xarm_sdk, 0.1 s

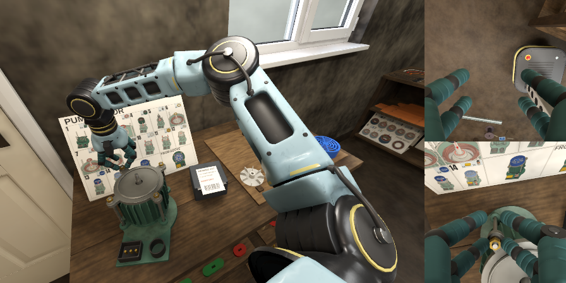R 580 -196 188, 15 -9 -98, -51 -86 0, 13, tips 18 -16 131, 19 13 130, -19 14 131, -19 -15 131. L 303 401 241, 0 0 -100, 0 -100 0, 56, tips 19 36 131, 19 -36 131, -19 -37 131, -19 36 131. Base. Head -49 37. Camera 109 -64 574, 52 -60 -61, -76 -65 0
right.set_servo_cartesian([580.3, -196.0, 188.4, 180.0, -10.2, -30.9])
right.set_gripper_position(102)
right.move_thumb(18.5, -16.2, 130.6)
right.move_index(18.6, 13.4, 129.9)
right.move_middle(-18.6, 14.4, 130.9)
right.move_ring(-18.6, -14.5, 131.1)
left.set_servo_cartesian([303.0, 400.7, 241.0, 179.8, -0.2, 0.1])
left.set_gripper_position(428)
left.move_thumb(18.8, 36.0, 131.0)
left.move_index(18.6, -36.4, 130.9)
left.move_middle(-18.6, -36.5, 130.9)
left.move_ring(-18.6, 36.3, 131.0)
base.move(0.0, 0.0, 0.0)
head.move(-49.4, 37.5)

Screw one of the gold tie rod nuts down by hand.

right.set_servo_cartesian([580.6, -195.3, 188.4, 179.9, -10.2, -28.5])
right.set_gripper_position(182)
right.move_thumb(18.5, -19.8, 131.0)
right.move_index(18.6, 20.2, 131.5)
right.move_middle(-18.6, 18.2, 131.7)
right.move_ring(-18.6, -17.4, 131.2)
left.set_servo_cartesian([303.1, 400.6, 241.0, 179.8, -0.2, 0.1])
left.set_gripper_position(427)
left.move_thumb(18.8, 36.2, 131.0)
left.move_index(18.6, -36.6, 130.9)
left.move_middle(-18.6, -36.7, 130.9)
left.move_ring(-18.6, 36.1, 131.0)
base.move(0.0, 0.1, 0.0)
head.move(-49.3, 37.5)
